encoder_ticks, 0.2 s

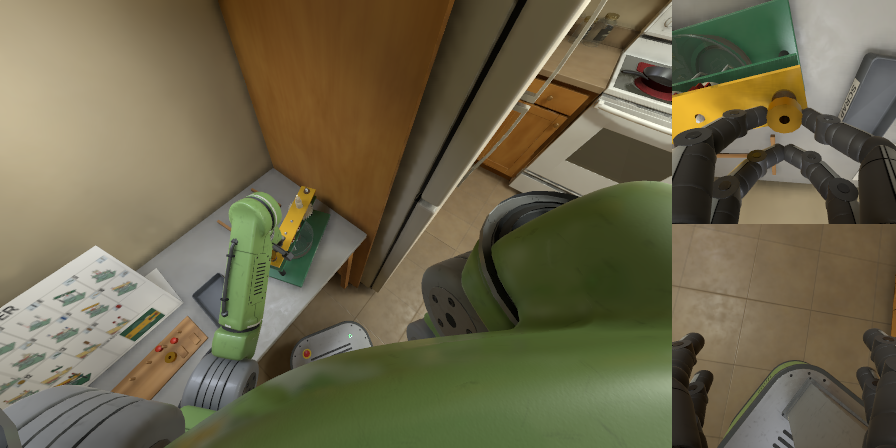R joints 0 -13 -13 19 133 26 83, -172 -260 566, -40 -25 -88, -64 76 8, 126, tips 18 -74 147, 18 74 147, -18 74 147, -18 -74 147. L joints -29 -37 77 79 105 150 88, 406 81 1052, 19 15 -97, -59 80 1, 23, tips 18 20 146, 18 -19 146, -18 -5 147, -18 6 147. Torso joints 831. Base. Head -20 60. Camera 93 -23 1661, 47 -17 -87, -34 -94 0
2048,1895,1906,2267,3566,2348,2989,126,18,-74,147,18,74,147,-18,74,147,-18,-74,147,1720,1629,2926,2948,3238,3751,3044,23,18,20,146,18,-19,146,-18,-5,147,-18,6,147,831,0,0,2048,1821,2731

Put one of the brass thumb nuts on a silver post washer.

2048,1895,1906,2267,3566,2348,2989,126,18,-74,147,18,74,147,-18,74,147,-18,-74,147,1719,1634,2903,2961,3250,3738,3057,8,19,9,142,19,-3,140,-18,12,138,-18,-11,138,831,0,0,2048,1821,2731
